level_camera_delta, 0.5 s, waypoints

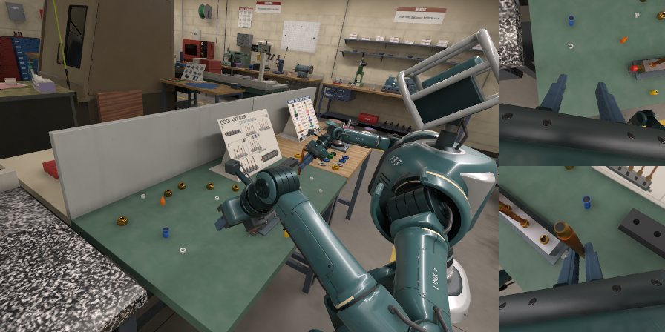R 286 471 1094, -62 76 -16, -26 -1 96, 11. L -7 379 507, -37 79 49, 80 0 60, 45. Base. Camera 586, 4 42 91, 99 -10 0

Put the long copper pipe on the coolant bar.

R502502423499476500489 L500499500 B500500500
